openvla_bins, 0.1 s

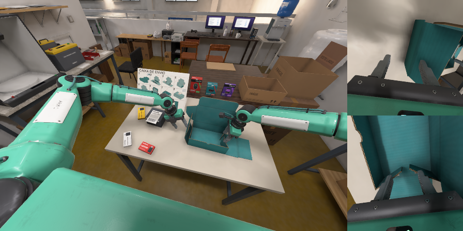R 316 127 705, -14 65 74, 26 -70 67, 56. L 47 67 739, 45 70 56, 86 -17 -49, 65. Base. Camera 679, 0 -69 -73

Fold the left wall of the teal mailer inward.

128 128 128 128 128 128 129 137 133 130 127 129 128 151 128 128 128
